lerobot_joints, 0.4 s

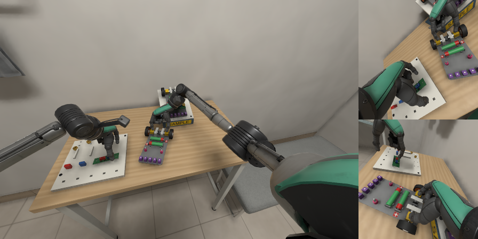R joints 60 25 -37 54 82 -83 -41, 582 -151 902, -29 18 -94, 52 86 0, 37, tips 16 11 125, 15 83 126, 6 43 75, -10 40 66, -21 39 59. L joints 70 37 -71 107 49 -80 53, 497 53 942, -12 2 -99, -96 23 13, 47, tips 15 -3 124, 16 -87 123, 6 -43 74, -10 -40 66, -21 -39 59. Torso joints 281. Base. Head -24 34. Camera 117 -35 1347, 70 -34 -63, -41 -91 4
{"right_j1.pos": 59.9, "right_j2.pos": 24.6, "right_j3.pos": -36.5, "right_j4.pos": 54.1, "right_j5.pos": 82.3, "right_j6.pos": -83.1, "right_j7.pos": -41.2, "right_grip.pos": 38, "right_thumb_x.pos": 16.0, "right_thumb_y.pos": 11.4, "right_thumb_z.pos": 124.5, "right_index_x.pos": 14.8, "right_index_y.pos": 82.7, "right_index_z.pos": 125.5, "right_middle_x.pos": 6.3, "right_middle_y.pos": 43.3, "right_middle_z.pos": 74.7, "right_ring_x.pos": -9.9, "right_ring_y.pos": 40.0, "right_ring_z.pos": 66.4, "right_little_x.pos": -20.9, "right_little_y.pos": 39.3, "right_little_z.pos": 59.2, "left_j1.pos": 70.3, "left_j2.pos": 36.7, "left_j3.pos": -70.9, "left_j4.pos": 107.2, "left_j5.pos": 49.2, "left_j6.pos": -80.1, "left_j7.pos": 52.8, "left_grip.pos": 49, "left_thumb_x.pos": 15.3, "left_thumb_y.pos": -3.0, "left_thumb_z.pos": 124.5, "left_index_x.pos": 15.6, "left_index_y.pos": -87.3, "left_index_z.pos": 123.1, "left_middle_x.pos": 6.2, "left_middle_y.pos": -43.1, "left_middle_z.pos": 74.2, "left_ring_x.pos": -9.8, "left_ring_y.pos": -40.3, "left_ring_z.pos": 66.0, "left_little_x.pos": -21.3, "left_little_y.pos": -39.0, "left_little_z.pos": 59.5, "t1.pos": 280.6, "forward.pos": 0.0, "left.pos": 0.0, "turn_left.pos": 0.0, "pan.pos": -24.0, "tilt.pos": 34.5}

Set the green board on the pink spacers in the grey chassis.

{"right_j1.pos": 59.2, "right_j2.pos": 24.4, "right_j3.pos": -36.3, "right_j4.pos": 53.2, "right_j5.pos": 82.6, "right_j6.pos": -82.3, "right_j7.pos": -42.6, "right_grip.pos": 37, "right_thumb_x.pos": 10.9, "right_thumb_y.pos": 12.9, "right_thumb_z.pos": 124.6, "right_index_x.pos": 14.5, "right_index_y.pos": 83.9, "right_index_z.pos": 125.5, "right_middle_x.pos": 6.3, "right_middle_y.pos": 43.3, "right_middle_z.pos": 74.8, "right_ring_x.pos": -10.1, "right_ring_y.pos": 41.0, "right_ring_z.pos": 66.0, "right_little_x.pos": -20.6, "right_little_y.pos": 39.3, "right_little_z.pos": 59.0, "left_j1.pos": 71.6, "left_j2.pos": 37.6, "left_j3.pos": -70.8, "left_j4.pos": 103.3, "left_j5.pos": 52.1, "left_j6.pos": -81.7, "left_j7.pos": 53.4, "left_grip.pos": 38, "left_thumb_x.pos": 15.5, "left_thumb_y.pos": -11.5, "left_thumb_z.pos": 112.1, "left_index_x.pos": 15.7, "left_index_y.pos": -80.4, "left_index_z.pos": 109.7, "left_middle_x.pos": 6.2, "left_middle_y.pos": -43.1, "left_middle_z.pos": 74.3, "left_ring_x.pos": -10.7, "left_ring_y.pos": -40.3, "left_ring_z.pos": 66.0, "left_little_x.pos": -21.0, "left_little_y.pos": -38.8, "left_little_z.pos": 60.1, "t1.pos": 279.9, "forward.pos": -0.1, "left.pos": 0.2, "turn_left.pos": 0.0, "pan.pos": -23.9, "tilt.pos": 34.5}
